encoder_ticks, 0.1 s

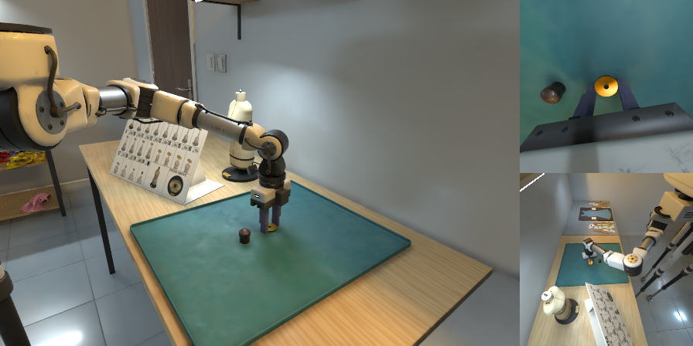R joints -55 86 106 107 -82 -76 21, 706 15 18, 0 0 -100, 96 26 0, 39. Torso joints 686. Base. Camera 280 -532 447, 54 76 -37, 82 -57 2
1421,3031,3254,3270,1120,1183,2285,39,686,0,0,2048

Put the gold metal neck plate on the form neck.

1414,3062,3228,3282,1085,1168,2289,35,683,0,0,2048
